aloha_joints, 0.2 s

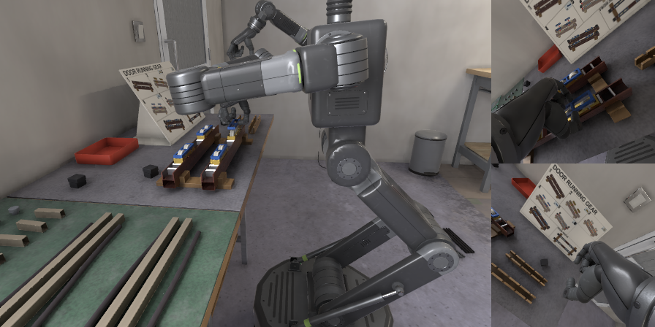R joints 110 95 -72 122 96 -85 19, 348 -401 1107, 0 0 -100, 98 17 0, 19, tips 17 23 106, 17 70 108, 6 43 74, -10 40 66, -22 39 59. L joints 85 8 -88 130 49 -113 112, 317 -35 931, 0 0 -100, -100 1 0, 10, tips 18 -29 106, 18 -64 108, 6 -44 64, -10 -41 58, -22 -40 53. Torso joints 267. Base. Camera 125 901 1196, 15 -91 -38, -99 -15 -3
[1.476, 0.148, -1.532, 2.273, 0.859, -1.972, 1.949, 0.11, 0.018, -0.029, 0.106, 0.018, -0.064, 0.108, 0.006, -0.044, 0.064, -0.010, -0.041, 0.058, -0.022, -0.040, 0.053, 1.917, 1.656, -1.253, 2.125, 1.673, -1.482, 0.326, 0.19, 0.017, 0.023, 0.106, 0.017, 0.070, 0.108, 0.006, 0.043, 0.074, -0.010, 0.040, 0.066, -0.022, 0.039, 0.059, 0.267, 0.000, 0.000, 0.000]

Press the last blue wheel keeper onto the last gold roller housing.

[1.475, 0.149, -1.531, 2.272, 0.860, -1.970, 1.945, 0.00, 0.018, -0.031, 0.105, 0.019, -0.060, 0.106, 0.006, -0.044, 0.064, -0.011, -0.042, 0.058, -0.021, -0.040, 0.053, 1.916, 1.657, -1.254, 2.124, 1.672, -1.481, 0.326, 0.20, 0.017, 0.023, 0.106, 0.017, 0.070, 0.108, 0.006, 0.043, 0.074, -0.010, 0.040, 0.066, -0.021, 0.039, 0.059, 0.267, 0.000, 0.000, 0.000]
